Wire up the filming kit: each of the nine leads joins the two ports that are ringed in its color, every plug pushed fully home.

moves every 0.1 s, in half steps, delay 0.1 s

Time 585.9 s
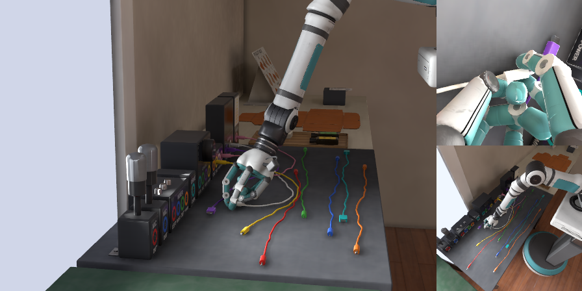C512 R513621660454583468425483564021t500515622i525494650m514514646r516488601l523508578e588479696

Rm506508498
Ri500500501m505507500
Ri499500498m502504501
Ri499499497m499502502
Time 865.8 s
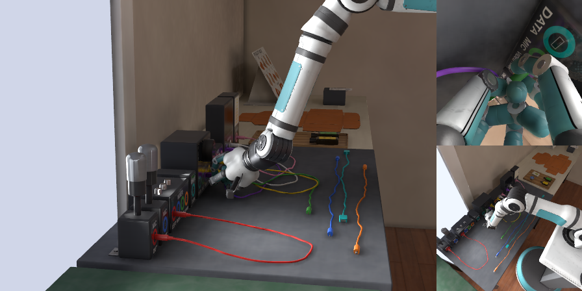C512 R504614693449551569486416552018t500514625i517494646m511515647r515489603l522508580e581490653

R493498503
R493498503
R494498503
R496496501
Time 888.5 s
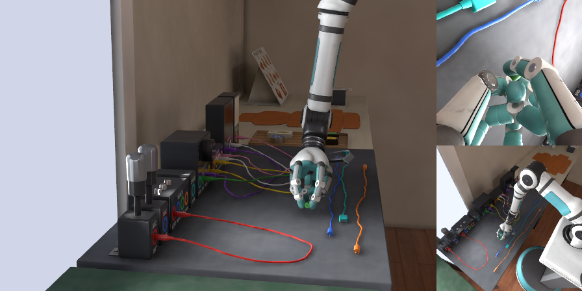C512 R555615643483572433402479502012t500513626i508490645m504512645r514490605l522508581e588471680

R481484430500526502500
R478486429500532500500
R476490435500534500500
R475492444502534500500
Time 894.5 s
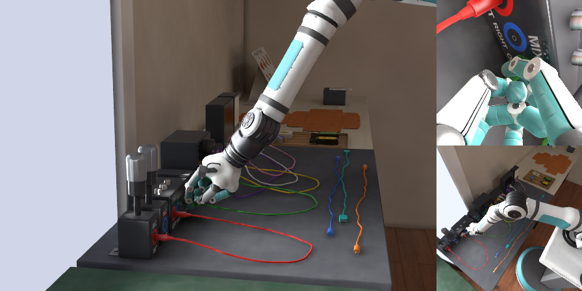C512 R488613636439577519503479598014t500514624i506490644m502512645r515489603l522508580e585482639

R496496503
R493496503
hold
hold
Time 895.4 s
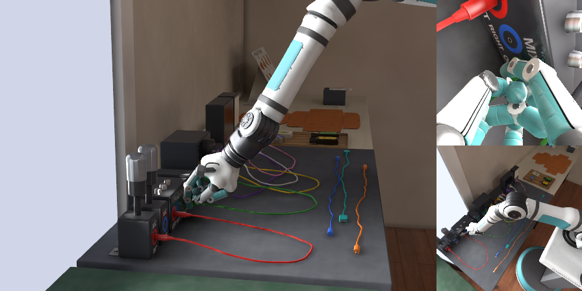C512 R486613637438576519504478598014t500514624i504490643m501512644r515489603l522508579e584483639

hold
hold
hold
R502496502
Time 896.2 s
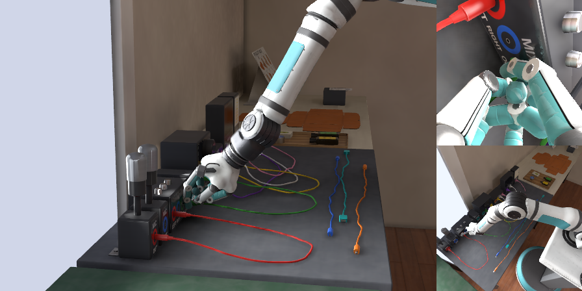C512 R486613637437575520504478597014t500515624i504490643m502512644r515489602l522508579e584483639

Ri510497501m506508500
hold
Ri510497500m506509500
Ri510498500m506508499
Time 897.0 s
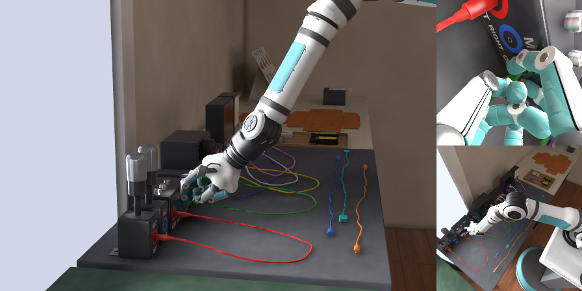C512 R487613636437575519504478597025t500515624i516489639m512525643r515489602l522508579e585483639

Rt500513476i523500508m509505503
Ri523498508m509505503
Ri522496507m506503502
Ri521493506m503501501
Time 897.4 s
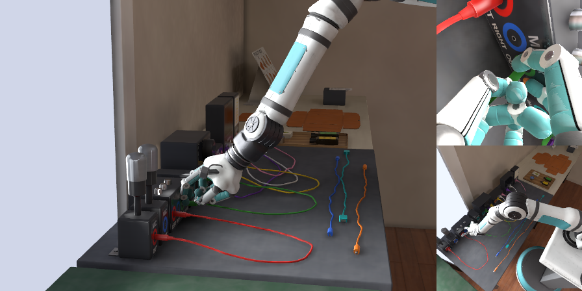C512 R488613636436575519504478597027t500514623i522489643m516527645r516489602l522508579e585483639

R493492503
R500492502498496500500
R508494500498492498500
R518496501497490496500i499500501m494497498
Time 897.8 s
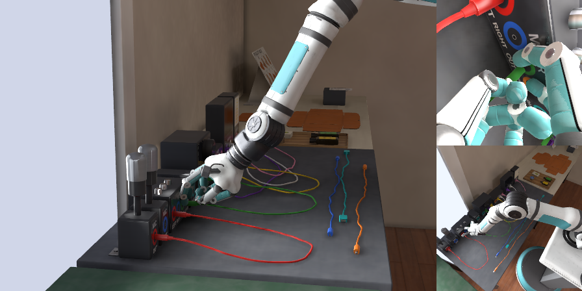C512 R489613636436575517500478598028t500515624i529484646m518527646r516489602l522508579e585482639

R527498501497488496500i492502500m495498498
R529500501497488496500i486504498m496497499
R525500501498490498500i495505499m501497501
R516498501i501504500m502497502
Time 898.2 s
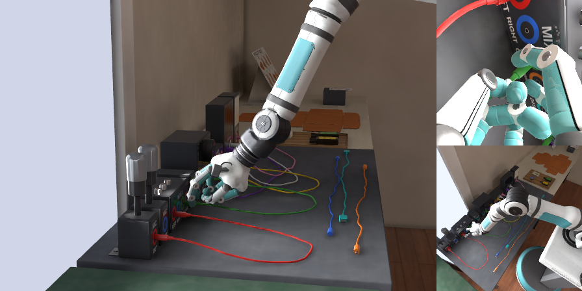C512 R493613636436576510492480598025t500514625i521488645m514524644r516489602l522508579e585478641

Ri503503501
Ri503502501
Rm500499501
Ri491505501m495491501
R502498502
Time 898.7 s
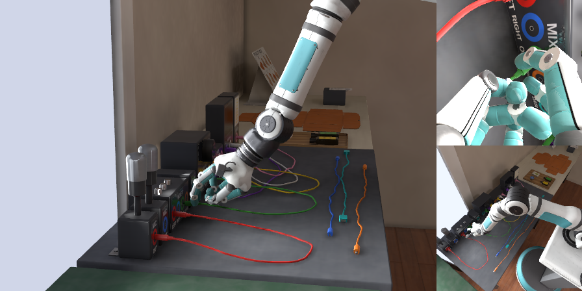C512 R494613636436576510491480598025t500515624i525491646m515522647r516489602l522508579e585478641

Ri490504500m494491500
Ri487504497m492489497
Ri486505495m492489496
Ri486506494m492488495
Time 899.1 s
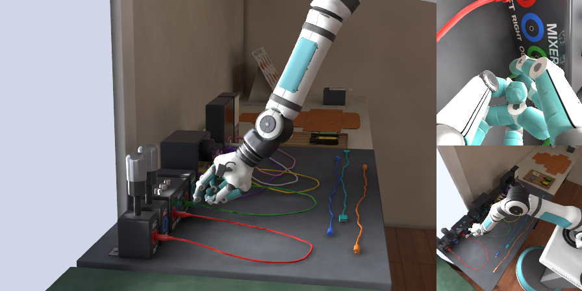C512 R494613636436576510491480598016t500515623i511494647m506512647r516488601l522508579e585478641

Ri485509492m493486494
Ri485511490m495484492
hold
Ri489511491m498486493
hold
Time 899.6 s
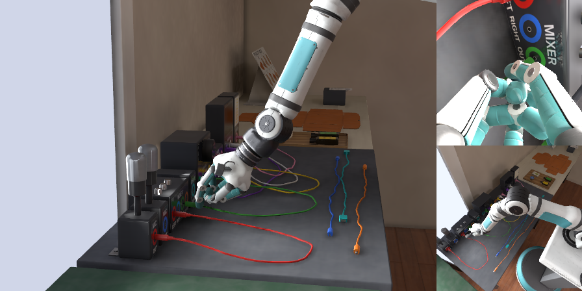C512 R493613636436576510491480598014t500515623i507495646m503510647r516488601l523508579e585478641

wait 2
R502502502
R496502501
R494500501
R490500500
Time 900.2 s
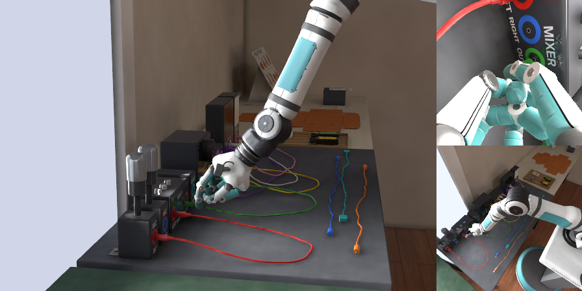C512 R493613636436576510491480598013t500515623i505494645m501509646r516488601l523508578e585478641

R486502501i492511493
R482502503m502487495
R480502504i495511495
R480502504i493512494m502487496
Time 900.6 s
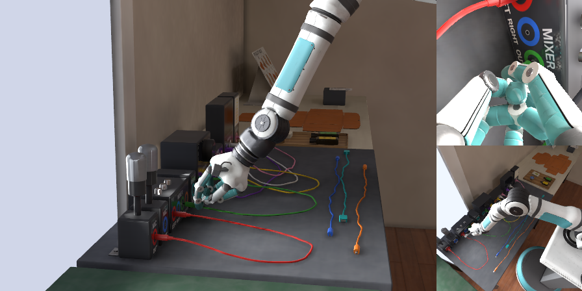C512 R492613636437577510491480598013t500515622i503494643m498509644r516488601l523508578e585480641

R478504504
R478504504
R478504504
hold
hold
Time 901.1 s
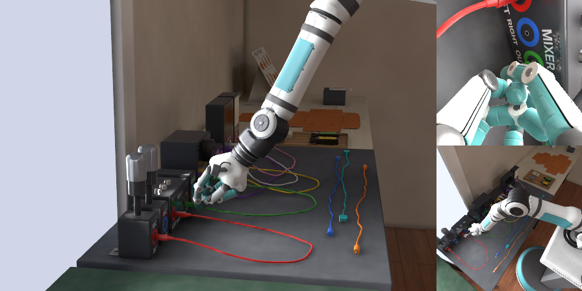C512 R491613636437577510491480598013t500515621i502493643m498509643r516488600l523508577e585480641

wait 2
R477506508
R475508509
R473510507
R472512505
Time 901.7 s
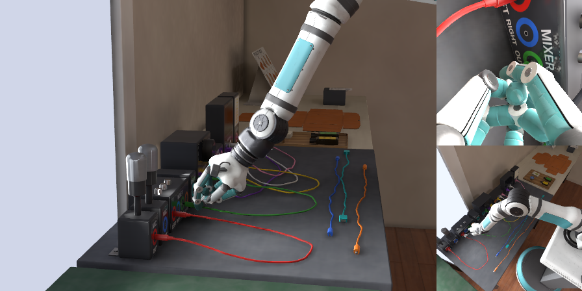C512 R491614636437577510491480598013t500515621i501492642m497508642r516488600l523508577e584481642

R471510506
R472506505
R477498506
hold
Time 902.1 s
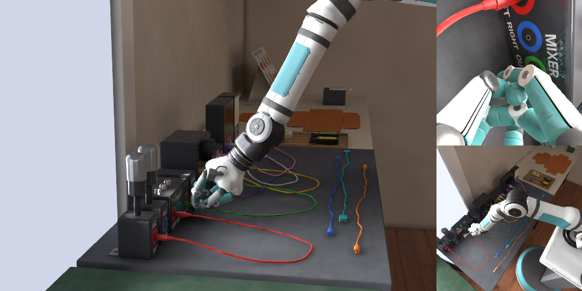C512 R489616636437577510491480598014t500516621i495494639m500509646r516488599l523508577e584483642

R483494507500500502500
hold
hold
R489494506
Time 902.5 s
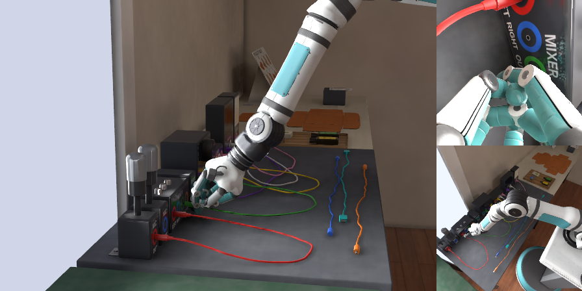C512 R489616636437577509491480598014t500516621i495494638m500509646r516488599l523508577e584483642

R495494505
R499494504
R503494504
R502494502i499512497
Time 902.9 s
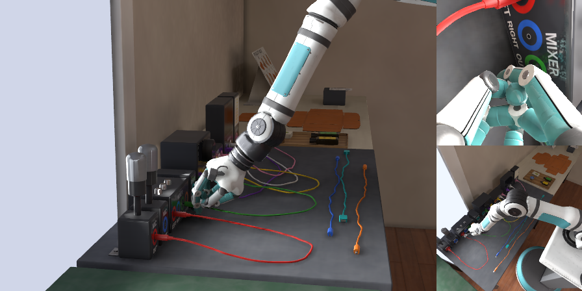C512 R490616636436577510491480598014t500516621i497494640m501510646r516488599l523508577e584482642

Rm499486493
hold
hold
hold
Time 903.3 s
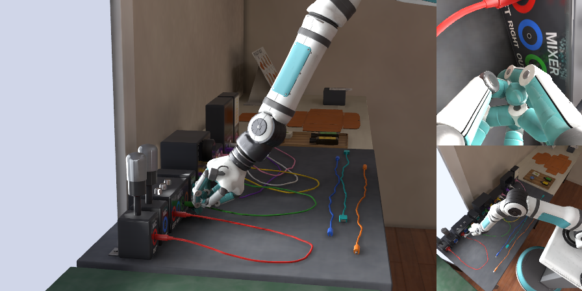C512 R490616636436577510491480598014t500516621i497495640m501510646r516488599l523508577e584482642

Ri512496506m506508501
Ri510497502
Rm506508501
Ri510498501m507508500
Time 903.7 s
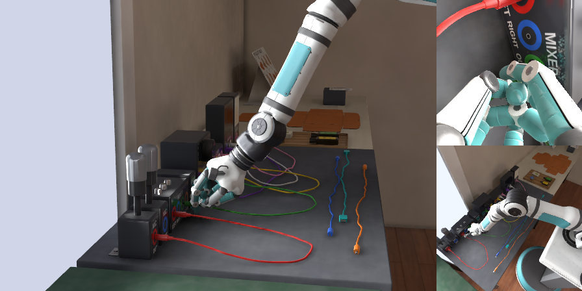C512 R490615636436576510491480598019t500516622i503492642m505515647r516488600l523508577e584482642

Rt500512478i510498500m506508499
Ri510499500m504506500
Ri514496504m502503501
Ri512499505m503500501
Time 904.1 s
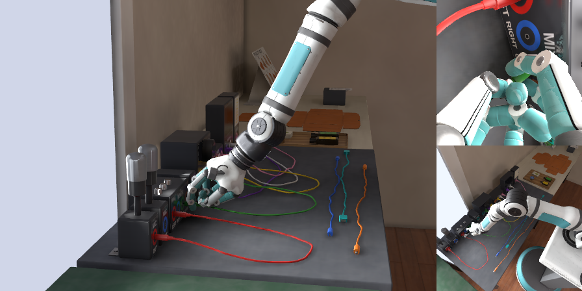C512 R489615636436576510491480598025t500516621i516489642m511523647r516488600l523508577e584482642

Ri508501504m503498500
Ri504503502m503498500
hold
hold
R513486502
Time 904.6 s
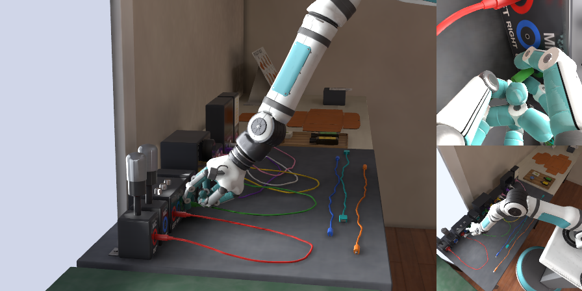C512 R490615636436576510491480598025t500516622i525491647m514521647r516488600l523508577e584482642

R522472500i500501500m501500500
R529466505500502502500
R532468510501504506500
R533472512501504508500
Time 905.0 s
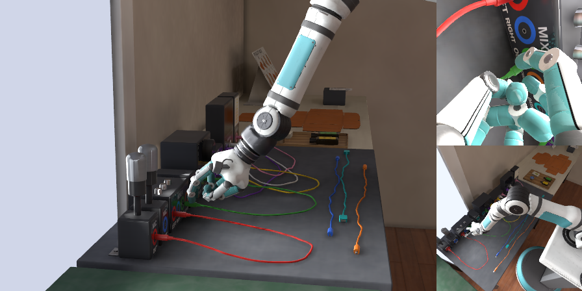C512 R493611636436576510492480598026t500516621i525492647m515521647r516488600l523508577e586476641

R529478513501504506500
R518488509
hold
hold
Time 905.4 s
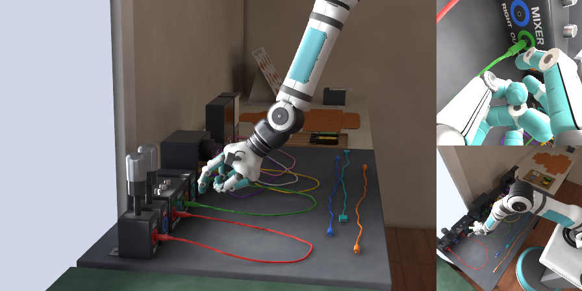C512 R498606638433573512495479598026t500516621i525492647m515521647r516488599l523508577e588471641

R491504496500500498500
R481512487499498494500
R481518485499498494500
R486520488499500494500
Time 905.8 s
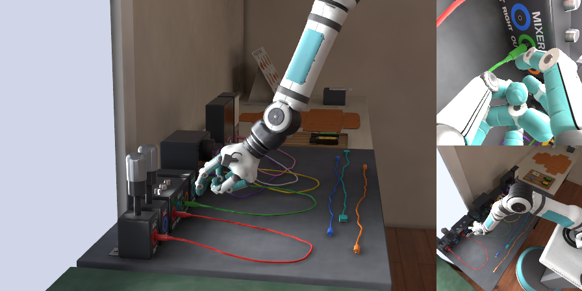C512 R496608637435575512494479598026t500516621i525492647m515521647r516488599l523508577e587473641

R493522495
R498522498
R500514502
hold
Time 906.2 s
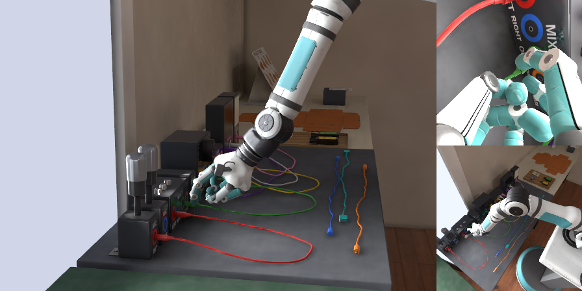C512 R494614635437577512494480598026t500516621i525492647m515521647r516488599l523508577e585479640

hold
hold
Ri490503500m494492500
hold
Ri490503500m494492500
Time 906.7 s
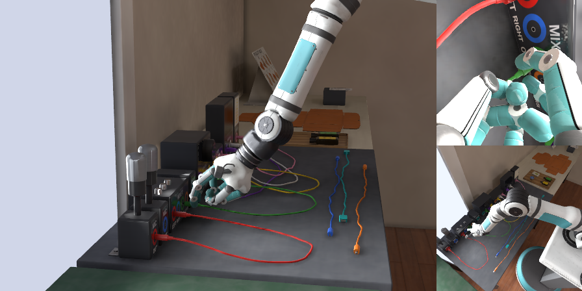C512 R494614635437577512494480598023t500516621i521493647m513518648r516488599l523508577e585479640

Ri489504498m493491498
Ri490505499m495491499
Ri491506498m496490498
Ri489508496m496487496
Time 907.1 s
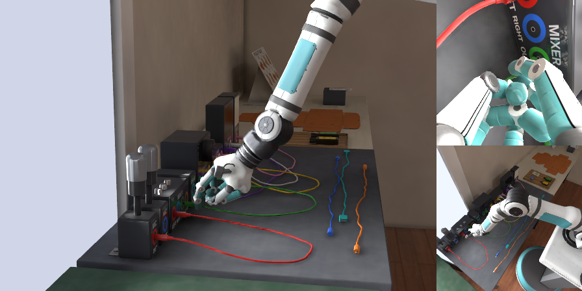C512 R494614635437576512494480598018t500517621i512495648m506512648r516488599l523508577e585478640

Ri489509495m497486495
hold
Ri492509495m499488495
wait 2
R500502502
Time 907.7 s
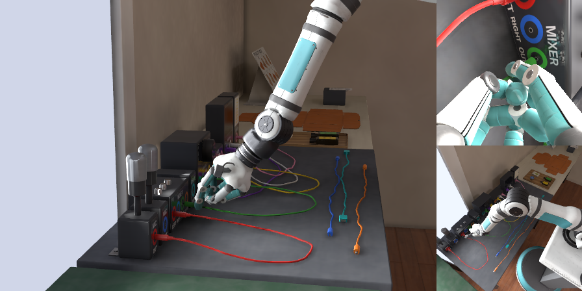C512 R493613635436576512494480598017t500517621i509495649m504511649r516488599l523508577e585478640

R494500503
R491498504
R488498502
R486498503
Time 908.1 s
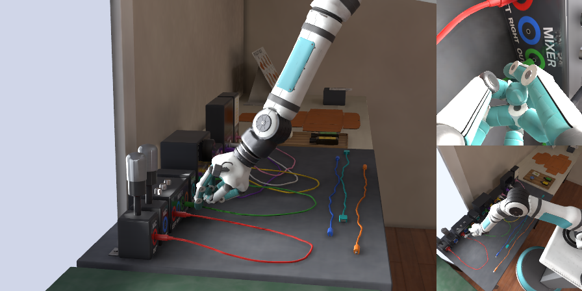C512 R492613635437577512494480598016t500517620i505494647m500510647r517488599l523508577e585479640

R484498503i497509497
R481498506i499509498m505490498
R478498504
R480498504i498511498m505490498
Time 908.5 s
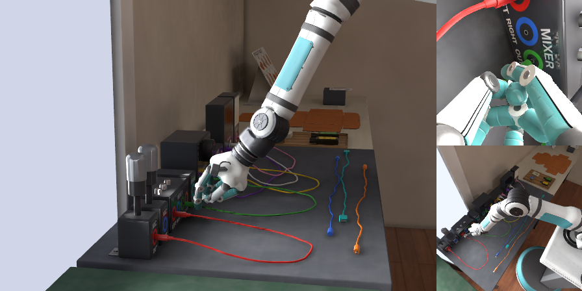C512 R492613636437577512494480598015t500517620i503493646m499509645r517488599l523508577e585479641

R482498503498498502500
hold
hold
hold
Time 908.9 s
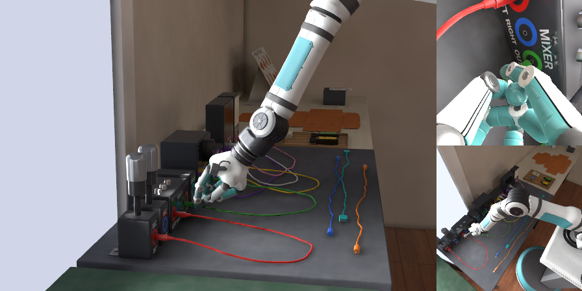C512 R491613636437577511493480598015t500517620i502492646m498509645r517487598l523508576e585479641

R480496504
R478494504
R476494502
R476496501
R476498501
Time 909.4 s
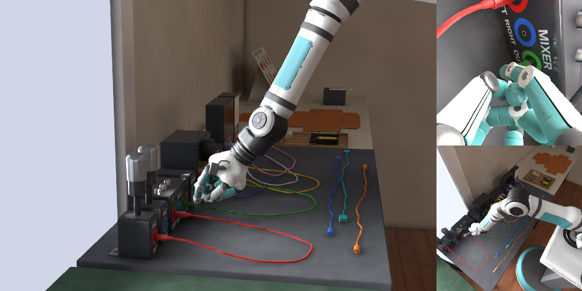C512 R491612636438577511493480598015t500517620i501492646m498509644r517487598l523508576e585479641

R476500502
R476498504
hold
hold
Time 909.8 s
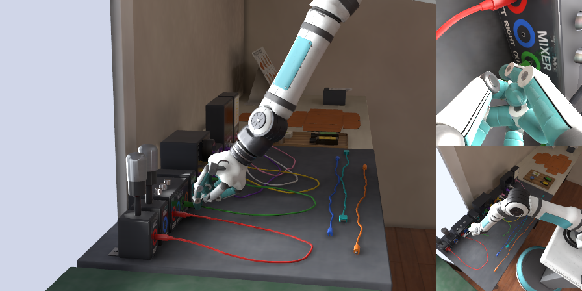C512 R491612636437577511493480598015t500517619i501492645m497509644r517487598l523508576e585480641

R476496504
R474494505
R474496503
R476498501
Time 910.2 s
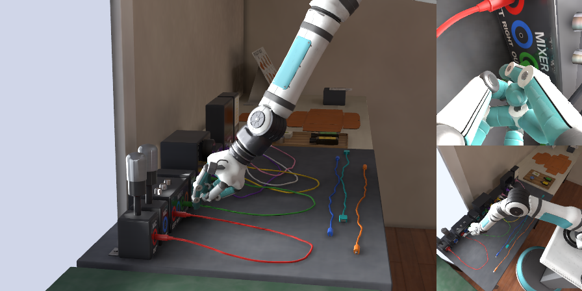C512 R490612636437577511493481598015t500517619i501492645m498509644r517487598l523508576e585479641

R476500502
R476502504
R476500504
hold
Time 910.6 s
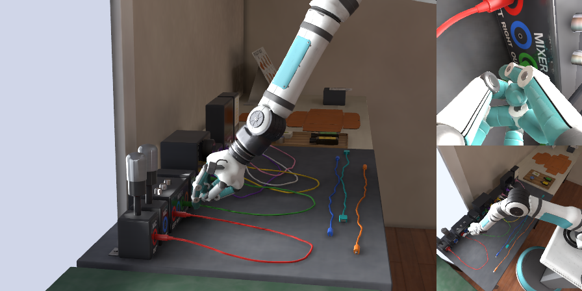C512 R490612636437577511493480598016t500517619i501492645m497509644r517487598l523508576e585480641

hold
R475498507
hold
R472500505
R472500503
R472502503
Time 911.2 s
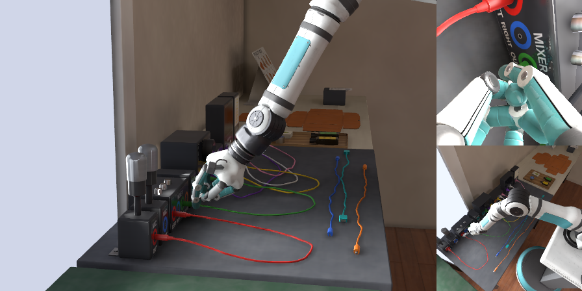C512 R490612636438577511493481598016t500517619i500491645m497509644r517487598l523508576e585480641

hold
R472502505
R471500506
hold
R472500505
